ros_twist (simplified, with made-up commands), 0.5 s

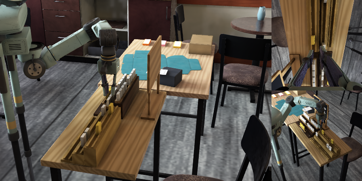R 575 -310 178, 0 1 -100, -91 41 1, 19. Base. Camera 438 -1716 852, 16 89 -43, 98 -18 0

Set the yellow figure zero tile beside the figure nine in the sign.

twist: {linear: {x: -0.003, y: -0.065, z: -0.039}, angular: {x: 0.00, y: 0.00, z: 0.00}}
gripper: {position: 0.019}
cmd_vel: {linear: {x: 0.000, y: 0.000}, angular: {z: 0.000}}
